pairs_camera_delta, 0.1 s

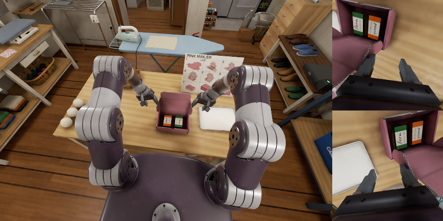R 205 -24 837, -28 41 87, -95 -27 -17, 67. L -95 -48 856, 30 47 83, -95 9 29, 66. Base. Camera 849, 0 -54 -84

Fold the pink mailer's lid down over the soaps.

R: position x=-10 y=-1 z=+2 rotation rx=+0.0 ry=-0.1 rz=+0.1 grip=+1 | L: position x=+11 y=+1 z=+0 rotation rx=+0.0 ry=+0.1 rz=-0.1 grip=+1 | base forward=+0 left=+0 turn_left=+0.0
